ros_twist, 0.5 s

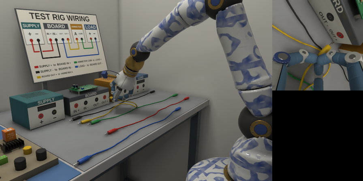R 612 69 48, 55 4 -83, 48 -83 28, 1, tips 0 -8 133, 6 4 130, -8 7 134. Base. Camera -138 631 323, 72 -65 -25, -67 -74 0

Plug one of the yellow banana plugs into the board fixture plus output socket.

twist: {linear: {x: 0.000, y: 0.002, z: 0.001}, angular: {x: 0.00, y: -0.01, z: 0.01}}
gripper: {position: 0.000}
thumb: {thumb_x: 0.000, thumb_y: -0.005, thumb_z: 0.004}
index: {index_x: 0.005, index_y: 0.003, index_z: 0.004}
middle: {middle_x: -0.006, middle_y: 0.005, middle_z: 0.006}
cmd_vel: {linear: {x: 0.000, y: 0.000}, angular: {z: 0.000}}
